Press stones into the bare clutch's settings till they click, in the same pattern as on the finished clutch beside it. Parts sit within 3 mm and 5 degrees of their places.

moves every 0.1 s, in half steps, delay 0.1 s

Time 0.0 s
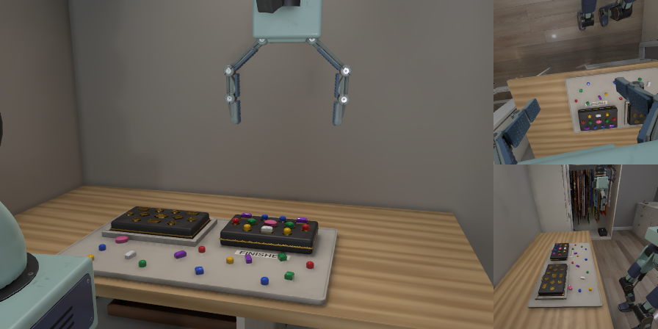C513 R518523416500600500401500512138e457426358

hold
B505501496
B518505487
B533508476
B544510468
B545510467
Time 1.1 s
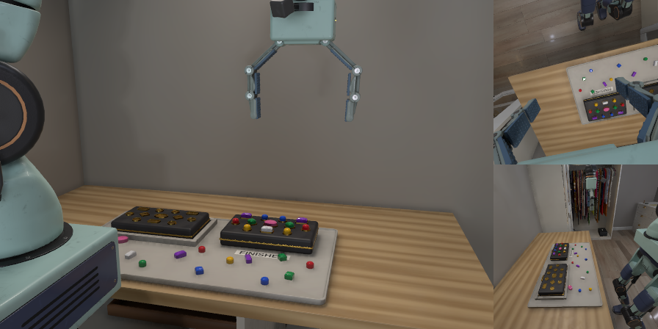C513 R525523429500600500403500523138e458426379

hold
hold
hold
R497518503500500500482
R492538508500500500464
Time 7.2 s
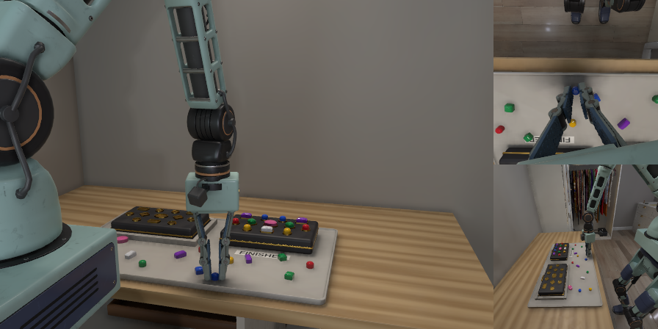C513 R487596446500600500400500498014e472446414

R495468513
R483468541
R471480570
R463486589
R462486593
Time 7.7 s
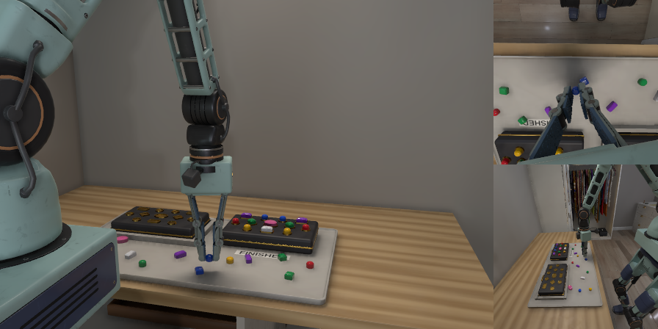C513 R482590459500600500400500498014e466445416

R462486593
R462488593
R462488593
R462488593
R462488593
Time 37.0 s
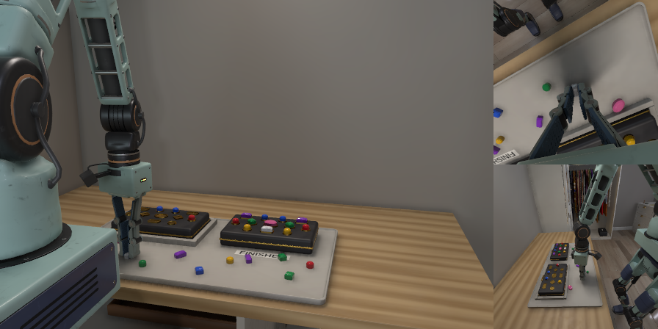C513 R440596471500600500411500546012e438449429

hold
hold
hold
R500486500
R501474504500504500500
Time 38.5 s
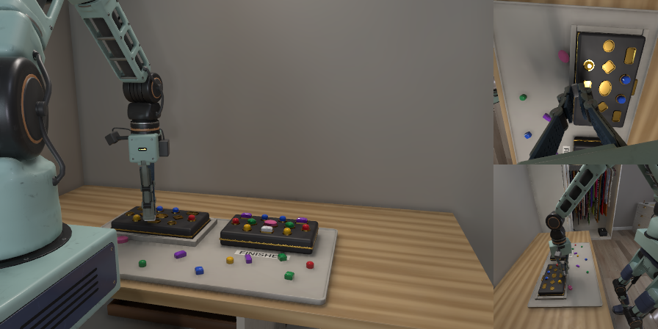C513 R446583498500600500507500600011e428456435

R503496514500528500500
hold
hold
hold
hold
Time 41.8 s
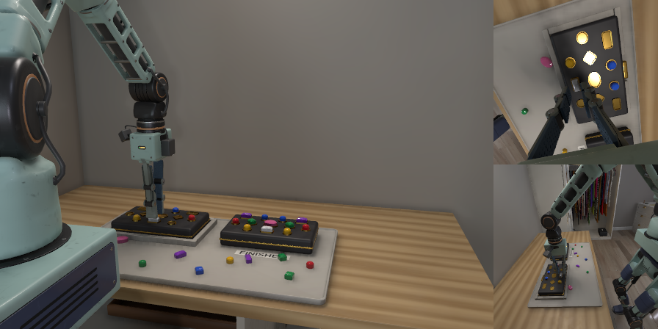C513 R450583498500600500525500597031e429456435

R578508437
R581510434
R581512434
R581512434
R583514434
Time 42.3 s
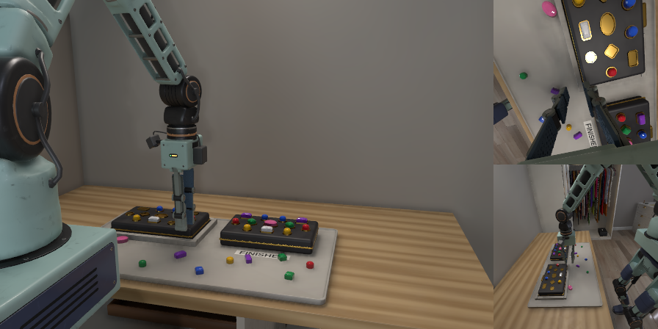C513 R472586481500600500525500597030e442451430

R581514434
R576514439
R567514445
R550512460
R533508472
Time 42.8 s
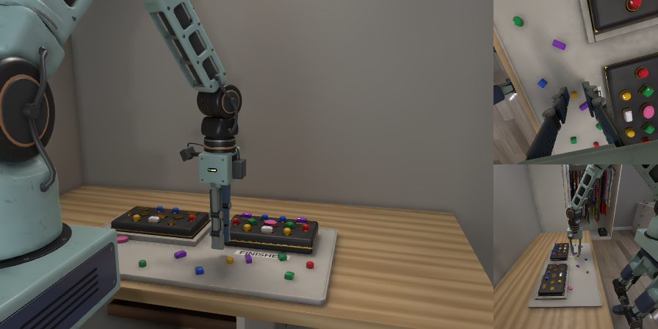C513 R491590466499600500525500597030e455450427

R516504488
hold
R500500500
hold
hold
hold
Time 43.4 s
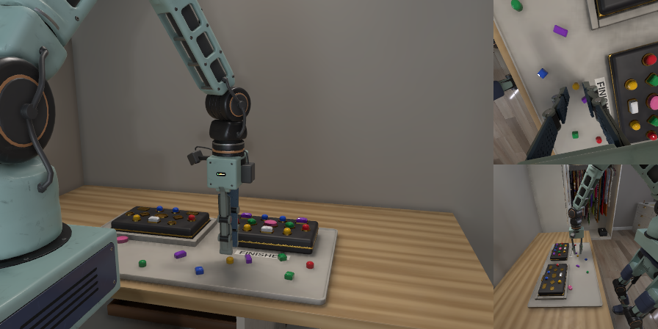C513 R494590465500600500525500597030e456450427

R500510502
R500522500
R500528500
R500524500
R500516500
R500510500
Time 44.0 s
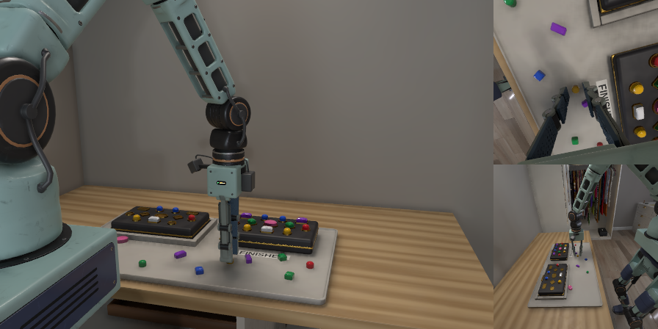C513 R494595465500600500525500597030e458454429

hold
R500502500
R500500500500500500470
hold
hold
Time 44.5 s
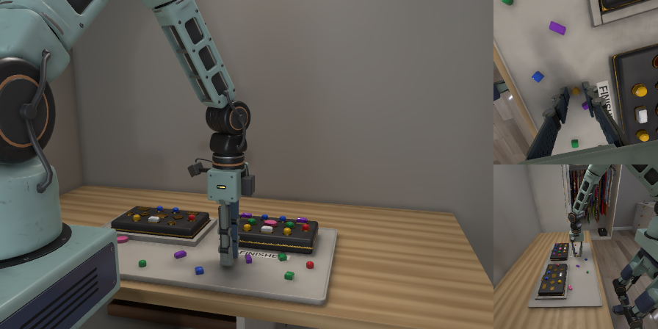C513 R494596465500600500525500597023e458454430

hold
hold
hold
hold
hold
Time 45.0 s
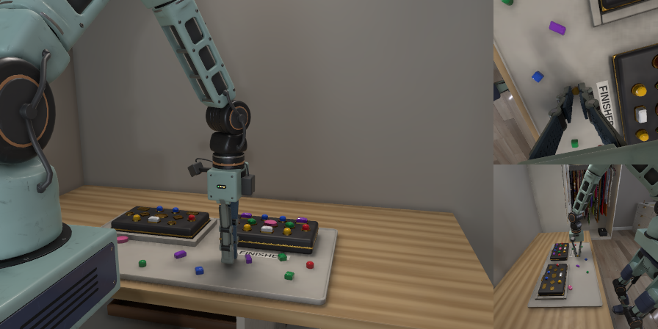C513 R494596465500600500525500597014e458454429

R495486503
R487470513
R463468535
R440474559
R426476572
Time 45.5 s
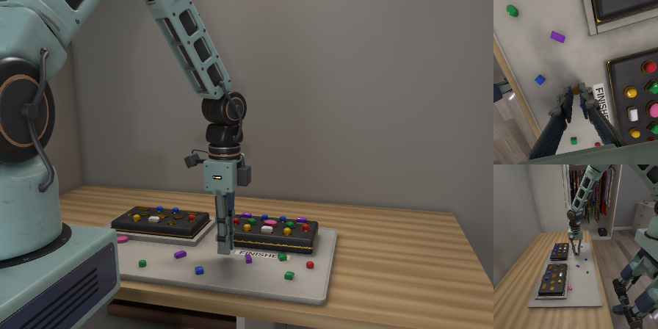C513 R488591470500600500525500597014e451452429

R423474575
R423476575
R425476575
R429480568
R434484562
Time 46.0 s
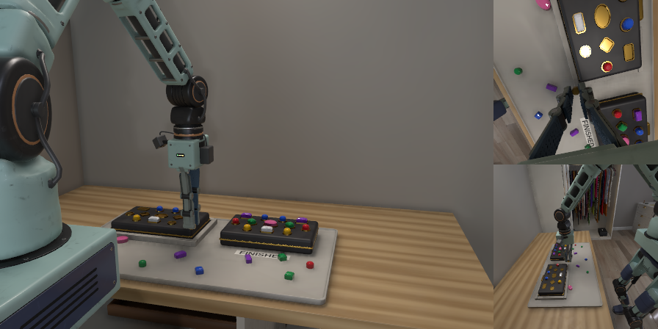C513 R467584490500600500525500597014e436454433

R451492546
R468498532
R485500516
hold
hold
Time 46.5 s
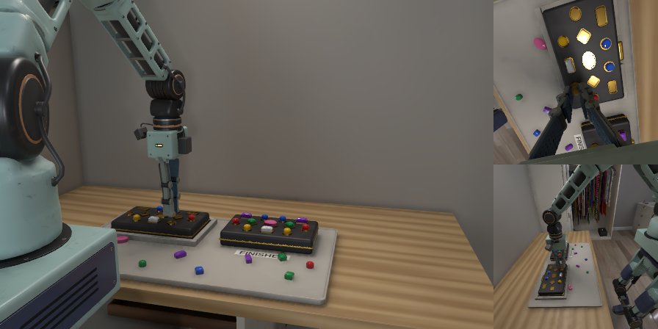C513 R458583499500600500525500597014e432457435

hold
R500512500
R500522500
R500522500
R500516500
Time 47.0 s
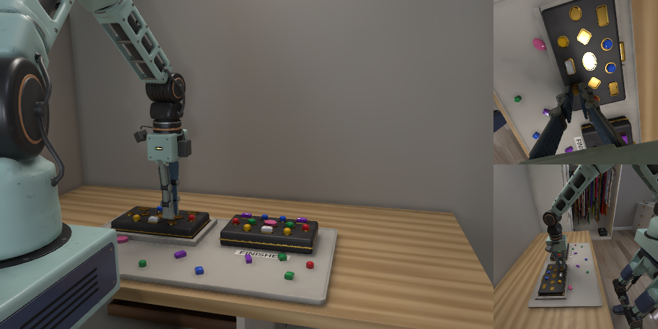C513 R458586499500600500525500597014e433459437

R500516500
R500518500
R500524500
R500534500
R500534500
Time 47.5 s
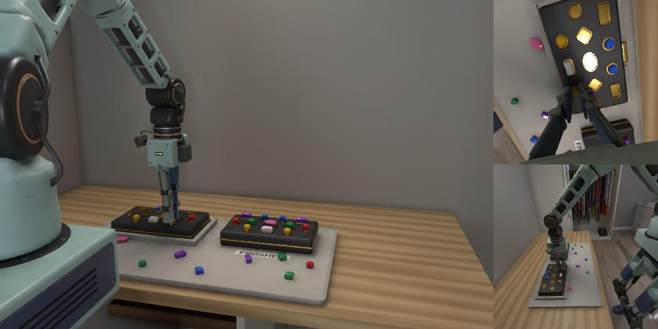C513 R458588498500600500525500597014e433460438

hold
hold
hold
R500522500
R500512500
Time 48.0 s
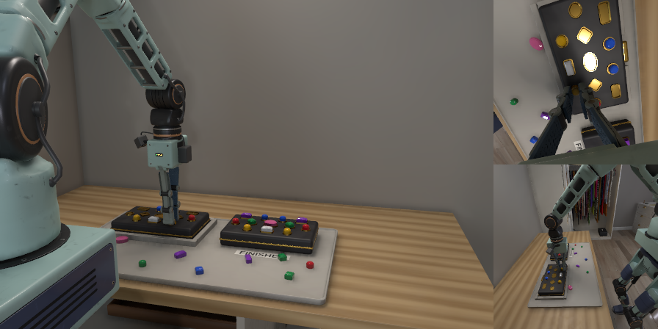C513 R458588498500600500525500597014e433460438

R500506500
R500500500
R500498500
hold
hold
R500498500500500500510
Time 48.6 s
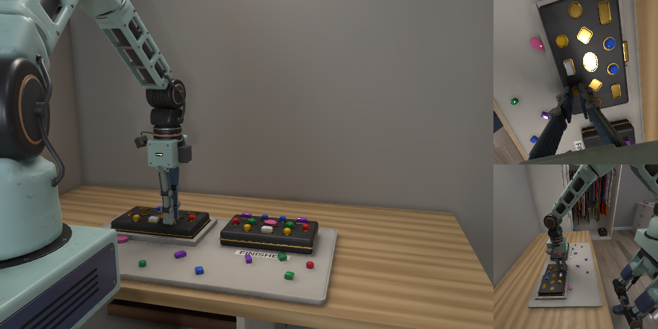C513 R458588498500600500525500597014e433459437

hold
hold
hold
hold
hold
R500484500
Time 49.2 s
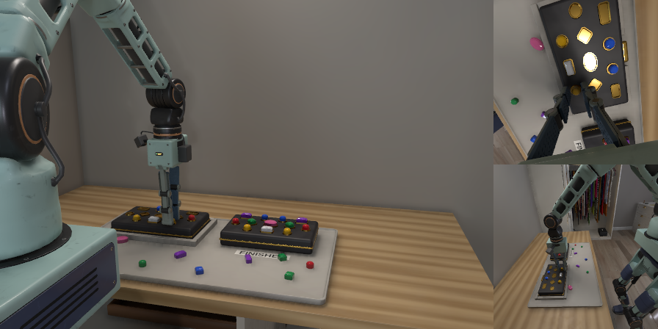C513 R458587498500600500525500597024e433459437

R503472493500496500503
R511478467500480500503
R519494438500460500503
R525510422500440500500
R525518420500428500500
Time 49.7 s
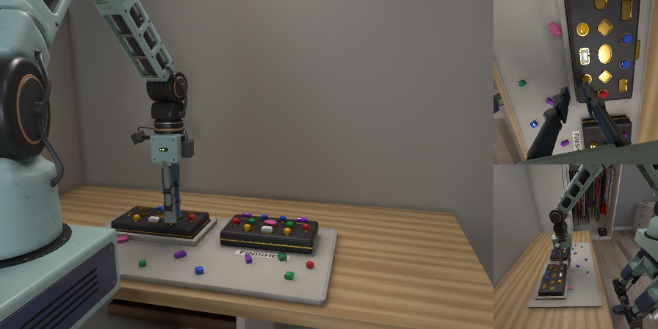C513 R461584487500600501497499600027e437451431

R524524427498422500500
R520524436498424500500
R515520451498438500500
R509514469500456500500
R505508485500474500500
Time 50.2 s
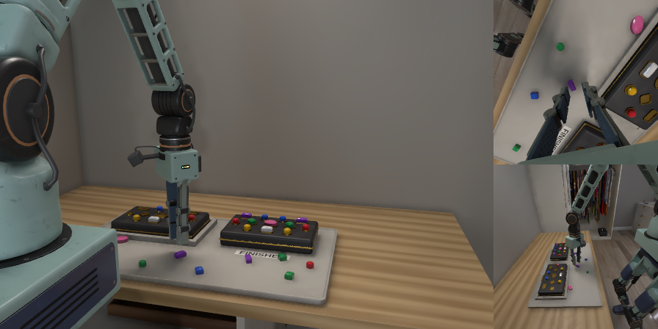C513 R466590472500600500441499580027e448447426

hold
hold
hold
R500510500
R500522498
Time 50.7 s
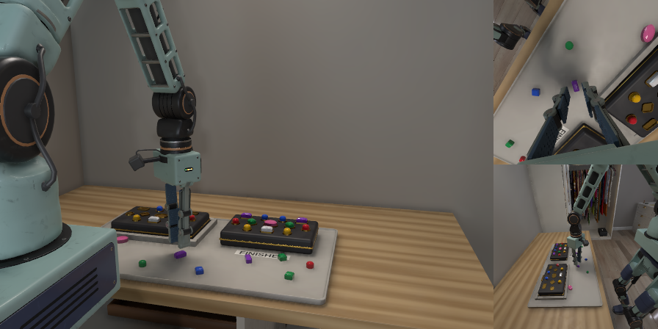C513 R467591472500600500437500578027e449448426

R500528500
R500524500
R500518500
R500510500
hold
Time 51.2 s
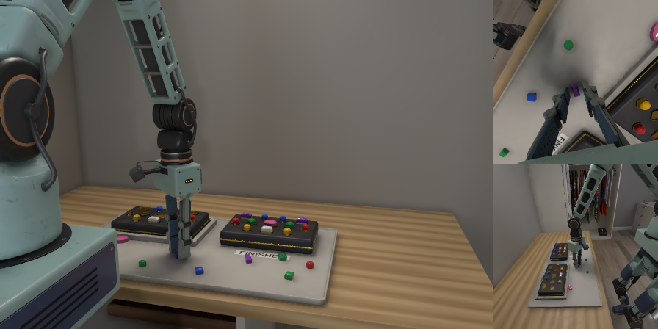C513 R466596472500600500437500578027e450451429

hold
R500500500500500498473
hold
R500500500500500500500
hold
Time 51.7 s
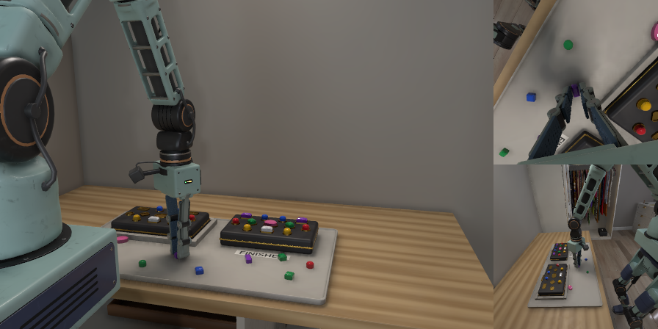C513 R467596472500600500437500578012e449451429

hold
hold
hold
hold
R500482502
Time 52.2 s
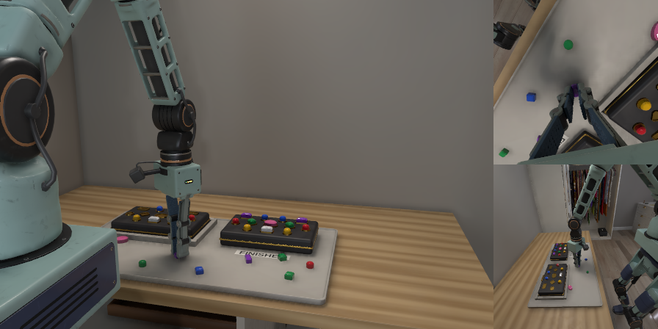C513 R467596472500600500437500578011e449451429

R500464510500502500500
R501456539500516500500
R502460571500532500500
R505466591498546500500
R504472598500554500500
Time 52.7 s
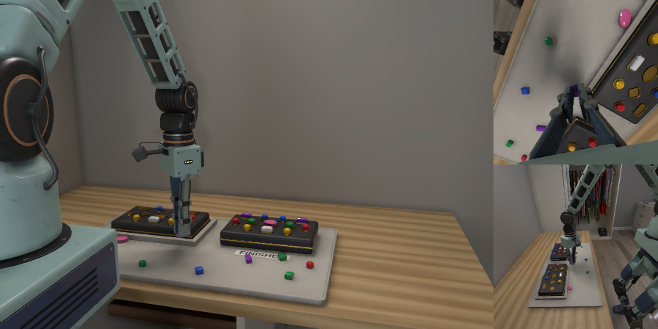C513 R467586485500600499456501590011e445451430

R504476600502558500500
R504480600502560500500
R506486595502560500500
R503492585502558500500
R502502563502548500500
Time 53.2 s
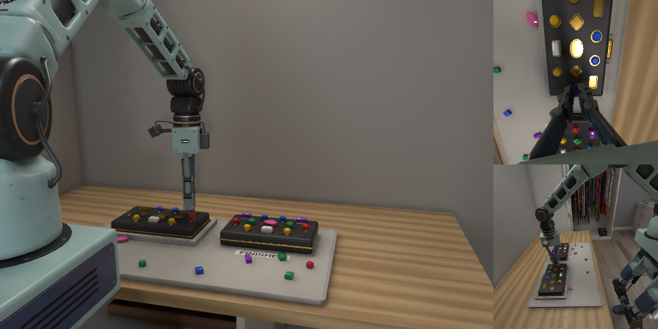C513 R468582510500600499509501600011e440465441

R501508539502534500500
R502508518502518500500
R501502506
hold
hold
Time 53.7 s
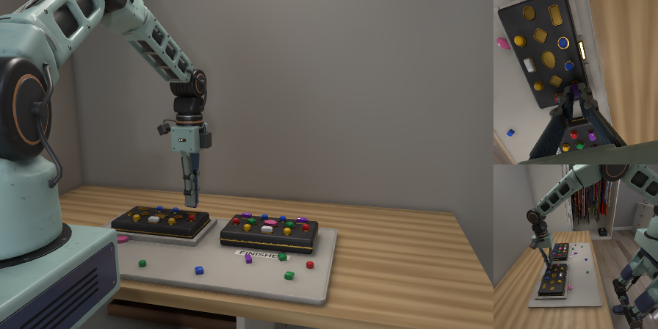C513 R468583516500600500525500597011e439470444

R500510500
R500520500
R500522500
R500518500
R500518500
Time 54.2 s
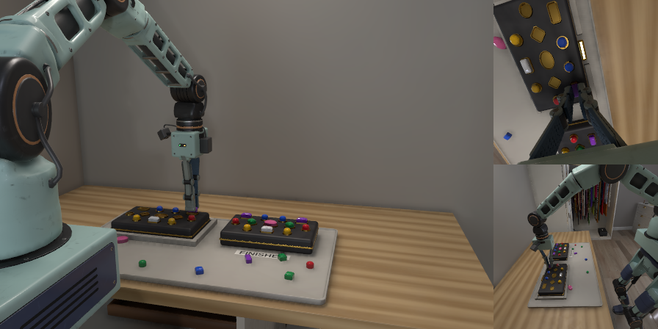C513 R468587516500600500525500597011e440473445

R500520500
R500528500
R500536500
R500538500
hold
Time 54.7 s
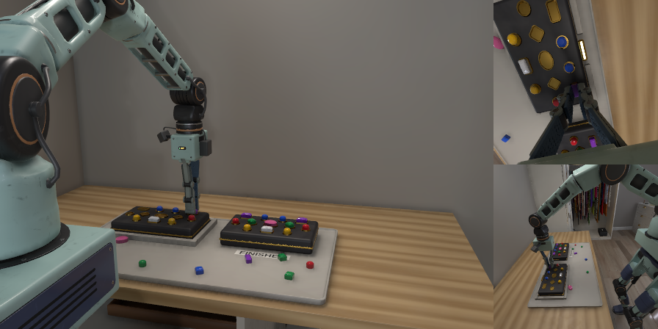C513 R468588515500600500525500597011e440474446

hold
R500526500
R500514500
R500506500
R500500500
R500498500
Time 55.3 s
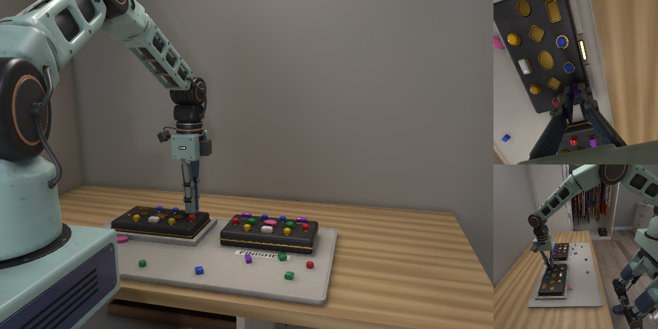C513 R468588515500600500525500597011e440473445

hold
hold
R500498500500502500510
R500498500500502500509
hold
hold
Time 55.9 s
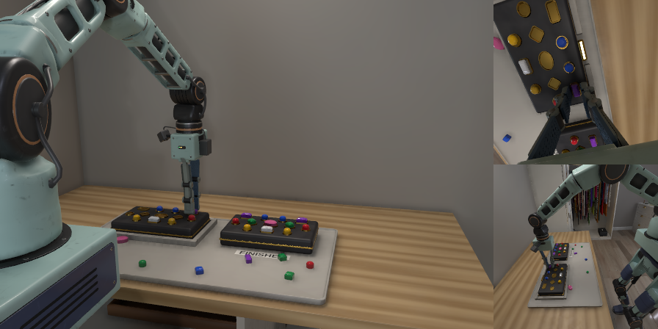C513 R468587515500600500525500597020e439472445

hold
hold
R505486495
R515476486500500500510
R541480464
R567492442
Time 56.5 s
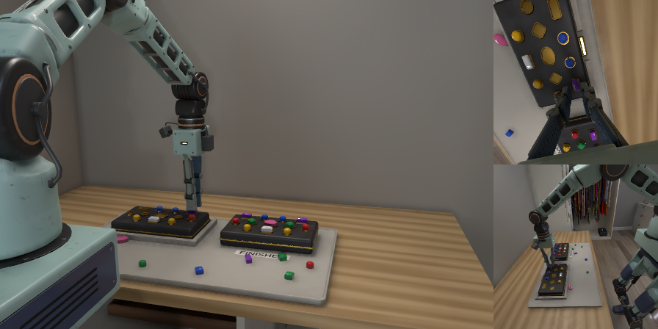C513 R472584512500600500525500597028e441468443

R582498430
R584500427
R583500425
R583500425
R586502427
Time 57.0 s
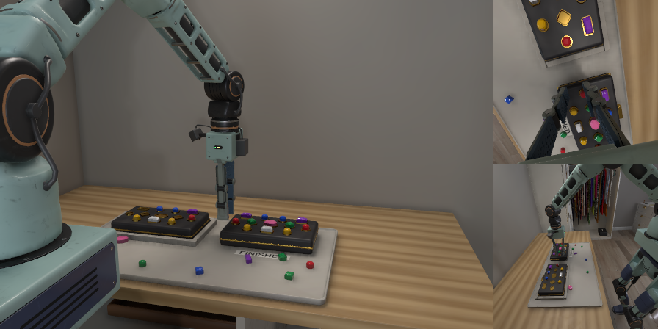C513 R495583493500600501525500597030e453460436

R586502427
R585504425
R585506425
R584508427
R584510427
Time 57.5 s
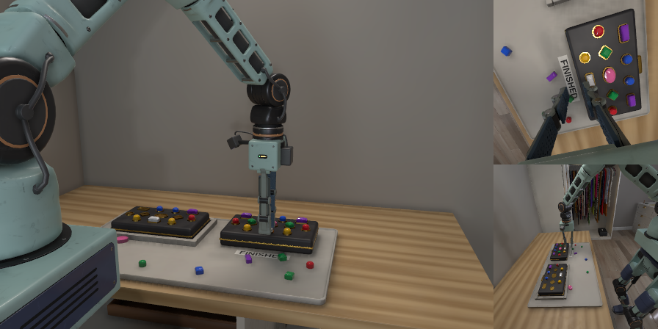C513 R518585473500600500525500597030e467458429

R577512433
R570516439
R548520458
R529522475
R512514489
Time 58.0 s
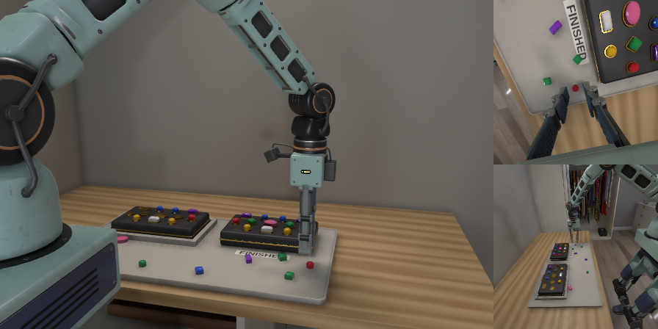C513 R534589460500600500525500597030e478461425

R503504497
hold
hold
R500512500
R500524500
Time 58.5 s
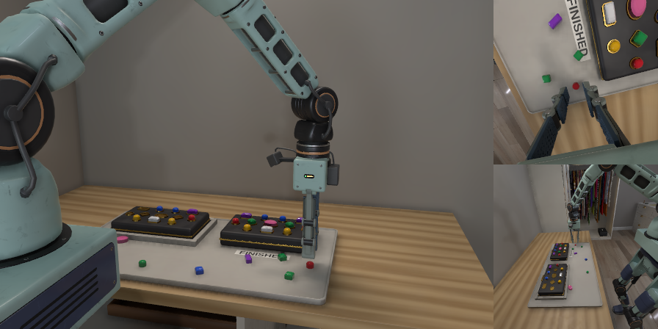C513 R534591459500600500525500597030e479461425

R500528502
R500524502500498500500
R500516500
R500510500
R500506500
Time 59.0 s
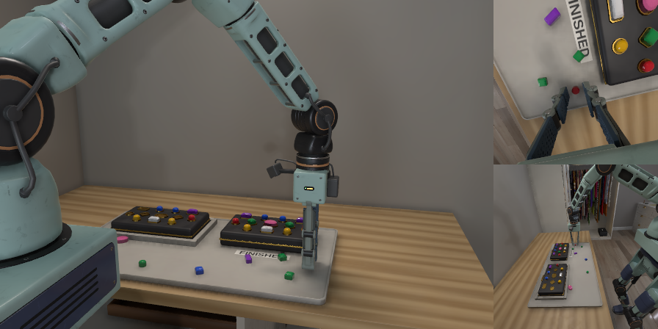C513 R534596460500600500525500597030e480465427

R500502500
hold
R500498500500500500470
hold
R500500500
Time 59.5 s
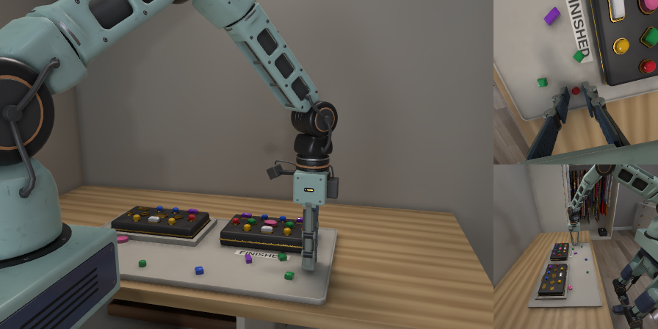C513 R534596460500600500525500597019e480465427

hold
hold
hold
hold
hold
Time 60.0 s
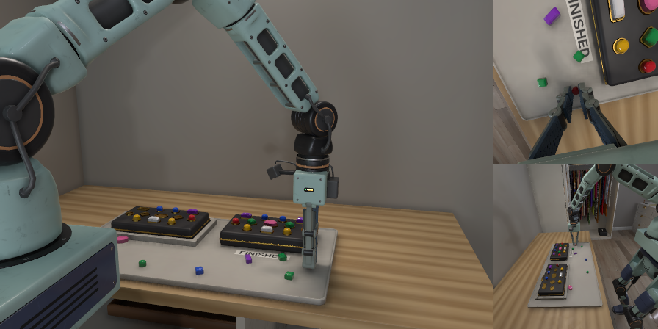C513 R534596460500600500525500597014e480465427

R495482503
R485466507
R458466522
R429476539
R409482550
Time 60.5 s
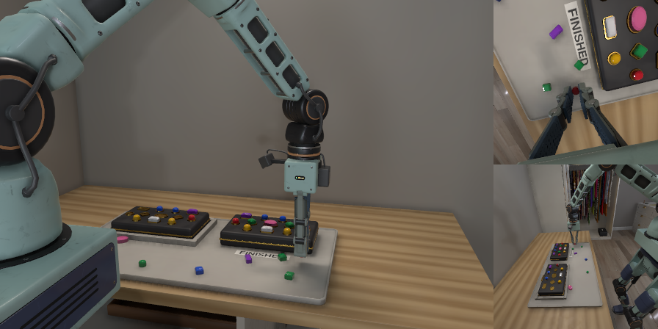C513 R526590464500600500525500597014e473459427

R405484551
R407486550
R407486552
R405488553
R403488553
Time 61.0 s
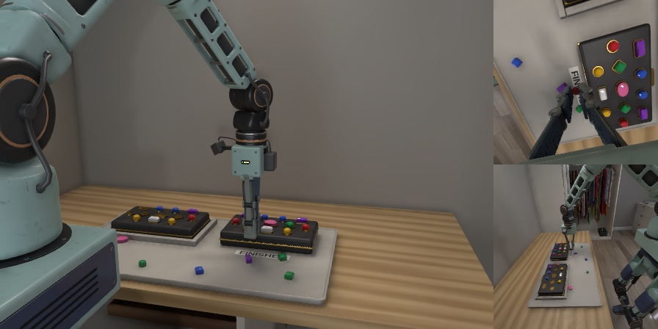C513 R500586478500600500525500597014e456455431

R405490551
R405490551
R405492553
R405492553
R403492551
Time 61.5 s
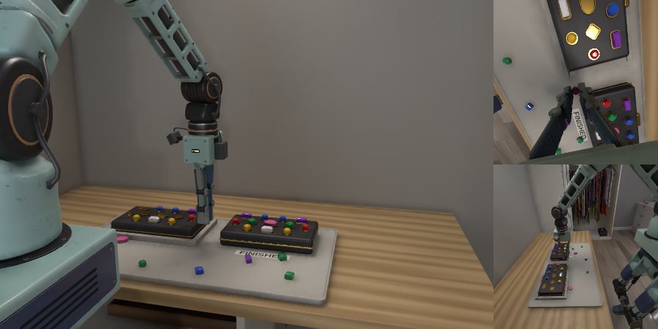C513 R474583491500600500525500597014e441455434

R405492553
R407494552
R405494553
R405496551
R407496550
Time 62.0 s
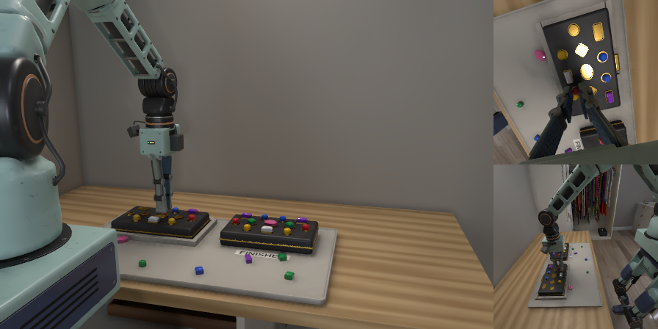C513 R448582505500600500525500597014e427460437

R411500549
R420502543
R441506530
R464508521
R484506510
